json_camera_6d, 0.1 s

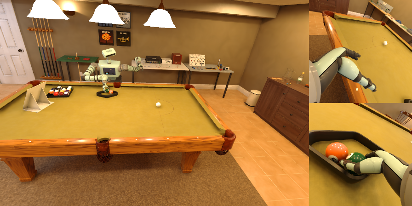R -674 -164 2181, 27 84 47, -26 53 -81, 24, tips 60 24 95, 18 70 105, 4 51 105. L -232 -521 2377, -34 79 -51, -90 -44 -8, 81, tips 13 10 103, 18 -89 104, 3 -89 105. Base. Camera 973, 7 -87 -48
{"right": {"position": [-0.674, -0.164, 2.181], "rotation": [0.929, -0.097, -0.357, -0.256, 0.529, -0.809], "gripper": 0.024, "thumb": [0.060, 0.024, 0.095], "index": [0.018, 0.070, 0.105], "middle": [0.004, 0.051, 0.105]}, "left": {"position": [-0.232, -0.521, 2.377], "rotation": [0.285, -0.431, -0.856, -0.896, -0.437, -0.078], "gripper": 0.081, "thumb": [0.013, 0.010, 0.103], "index": [0.018, -0.089, 0.104], "middle": [0.003, -0.089, 0.105]}, "base": [0.000, 0.000, 0.000]}

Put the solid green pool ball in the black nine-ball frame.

{"right": {"position": [-0.674, -0.161, 2.182], "rotation": [0.929, -0.099, -0.357, -0.255, 0.528, -0.810], "gripper": 0.010, "thumb": [0.056, 0.029, 0.095], "index": [0.018, 0.065, 0.105], "middle": [0.004, 0.050, 0.104]}, "left": {"position": [-0.233, -0.521, 2.377], "rotation": [0.284, -0.432, -0.856, -0.897, -0.436, -0.078], "gripper": 0.081, "thumb": [0.013, 0.010, 0.103], "index": [0.018, -0.089, 0.104], "middle": [0.003, -0.089, 0.105]}, "base": [0.000, 0.000, 0.000]}
